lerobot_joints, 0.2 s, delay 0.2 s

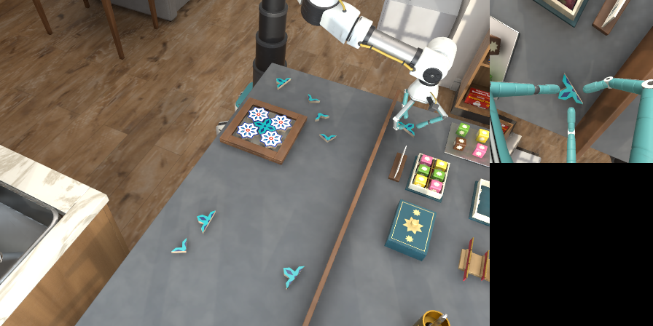R joints 62 40 -64 41 -110 78 0, 652 -411 5, 0 0 -100, -100 3 0, 47, tips 0 -30 168, 26 15 167, -26 15 168. Torso joints 480. Base. Camera 564 -1480 967, -27 57 -78, 90 43 0
{"j1.pos": 61.6, "j2.pos": 40.3, "j3.pos": -63.8, "j4.pos": 41.2, "j5.pos": -109.8, "j6.pos": 78.4, "j7.pos": -0.3, "grip.pos": 27, "thumb_x.pos": 0.0, "thumb_y.pos": -29.7, "thumb_z.pos": 167.6, "index_x.pos": 25.7, "index_y.pos": 14.9, "index_z.pos": 167.3, "middle_x.pos": -26.0, "middle_y.pos": 14.8, "middle_z.pos": 167.8, "t1.pos": 479.8, "forward.pos": 0.0, "left.pos": 0.0, "turn_left.pos": 0.0}

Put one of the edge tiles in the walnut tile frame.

{"j1.pos": 61.2, "j2.pos": 39.9, "j3.pos": -63.8, "j4.pos": 40.5, "j5.pos": -109.8, "j6.pos": 77.6, "j7.pos": -0.6, "grip.pos": 27, "thumb_x.pos": 0.0, "thumb_y.pos": -29.5, "thumb_z.pos": 167.5, "index_x.pos": 25.9, "index_y.pos": 14.5, "index_z.pos": 167.9, "middle_x.pos": -25.4, "middle_y.pos": 15.1, "middle_z.pos": 167.6, "t1.pos": 479.9, "forward.pos": -0.1, "left.pos": 0.1, "turn_left.pos": 0.0}
